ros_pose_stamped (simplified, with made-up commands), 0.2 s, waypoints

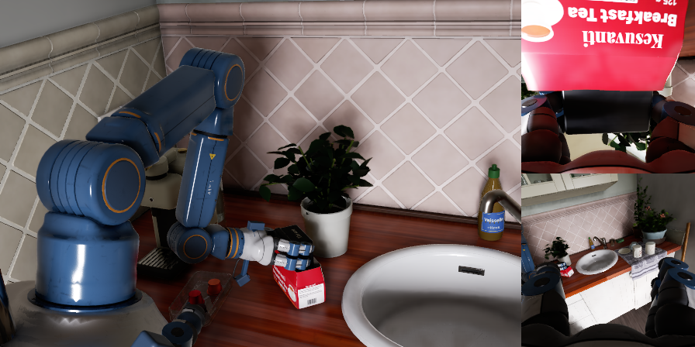R 398 -91 385, 34 94 -7, 90 -35 -25, 115, tips 0 -72 116, 15 70 117, -15 70 117. L 137 585 102, 62 71 -32, -77 64 -7, 80, tips 0 51 116, 15 -50 117, -15 -53 117. Camera 626 -460 740, -43 82 -38, 90 43 -8
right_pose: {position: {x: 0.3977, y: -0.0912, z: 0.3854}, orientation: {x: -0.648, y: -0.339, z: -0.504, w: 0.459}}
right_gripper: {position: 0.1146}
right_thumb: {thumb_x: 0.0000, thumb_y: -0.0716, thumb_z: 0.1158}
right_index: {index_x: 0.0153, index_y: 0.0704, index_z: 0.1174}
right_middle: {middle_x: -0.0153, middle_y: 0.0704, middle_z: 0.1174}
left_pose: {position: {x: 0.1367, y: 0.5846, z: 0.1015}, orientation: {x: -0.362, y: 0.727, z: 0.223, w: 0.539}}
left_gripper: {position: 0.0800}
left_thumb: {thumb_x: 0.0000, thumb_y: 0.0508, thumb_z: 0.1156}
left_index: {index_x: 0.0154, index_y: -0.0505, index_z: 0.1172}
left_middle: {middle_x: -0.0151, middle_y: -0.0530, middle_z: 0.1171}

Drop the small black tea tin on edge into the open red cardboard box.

right_pose: {position: {x: 0.3975, y: -0.0913, z: 0.3855}, orientation: {x: -0.648, y: -0.339, z: -0.504, w: 0.459}}
left_pose: {position: {x: 0.1362, y: 0.5841, z: 0.0995}, orientation: {x: -0.360, y: 0.724, z: 0.225, w: 0.544}}
left_gripper: {position: 0.0652}
left_thumb: {thumb_x: 0.0000, thumb_y: 0.0366, thumb_z: 0.1147}
left_index: {index_x: 0.0149, index_y: -0.0388, index_z: 0.1164}
left_middle: {middle_x: -0.0147, middle_y: -0.0391, middle_z: 0.1171}
